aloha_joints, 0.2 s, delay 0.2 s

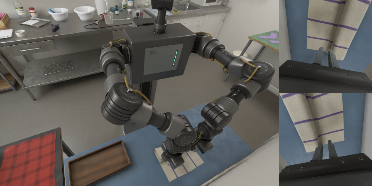R joints 101 9 -122 89 -60 11 74, 546 -107 58, 0 0 -100, 99 11 0, 18. L joints 98 4 -115 87 -66 9 89, 529 53 59, 0 0 -100, -100 -10 0, 18. Torso joints 731. Base. Camera 704 -333 772, -65 24 -73, 31 95 3
[1.705, 0.064, -2.013, 1.517, -1.144, 0.157, 1.553, 0.16, 1.761, 0.158, -2.130, 1.558, -1.039, 0.193, 1.294, 0.16, 0.731, 0.000, 0.000, 0.000]

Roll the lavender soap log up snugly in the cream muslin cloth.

[1.724, 0.060, -1.987, 1.616, -1.157, 0.136, 1.649, 0.53, 1.794, 0.171, -2.117, 1.684, -1.038, 0.163, 1.390, 0.53, 0.732, 0.000, 0.000, 0.000]
